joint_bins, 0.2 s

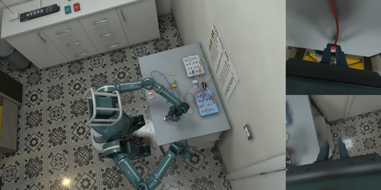R joints 118 62 -102 103 -91 80 41, 520 -313 168, 43 1 -90, -1 -100 -1, 25. L joints 95 -4 -107 50 -47 105 47, 429 -24 34, -61 4 -79, -10 -99 2, 15. Torso joints 252. Base. Camera 405 -539 1699, -7 41 -91, 97 -19 -16

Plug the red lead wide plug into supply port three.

128 128 128 128 128 128 128 58 150 146 137 168 124 110 142 0 128 128 128 128
